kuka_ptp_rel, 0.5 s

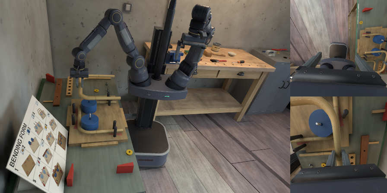R joints 65 13 2 103 -14 47 -64, 224 -567 895, -1 0 -100, 17 -99 0, 19. L joints -41 35 -3 42 -15 115 33, 446 21 1258, 0 0 -100, 0 -100 0, 110. Torso joints 497. Base. Camera 1370 -349 1601, -83 17 -54, 9 98 16

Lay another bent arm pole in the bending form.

R: PTP_REL {A1 -14.16, A2 8.90, A3 1.74, A4 -11.32, A5 -5.56, A6 6.33, A7 17.40}
R: GRIP(0.4)
L: PTP_REL {A1 -0.01, A2 -0.04, A3 0.00, A4 0.05, A5 0.00, A6 -0.01, A7 0.01}
